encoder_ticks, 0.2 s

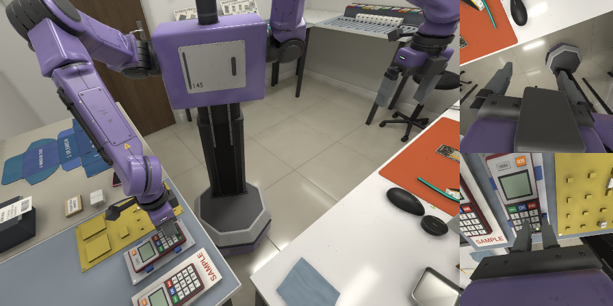R joints 129 12 21 101 128 44 87, 499 -176 41, 0 0 -100, -88 -48 0, 24. L joints 157 -14 -53 117 51 -74 -43, 349 472 257, 0 0 -100, 0 -100 0, 94. Torso joints 779. Base. Camera 807 -6 559, -74 3 -67, 11 99 -7
3515,2189,2282,3197,3506,2552,3040,24,3830,1893,1448,3376,2625,1210,1553,94,779,0,0,2048

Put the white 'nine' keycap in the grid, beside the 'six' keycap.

3515,2190,2282,3197,3506,2552,3040,29,3830,1893,1448,3376,2625,1210,1553,94,779,0,0,2048
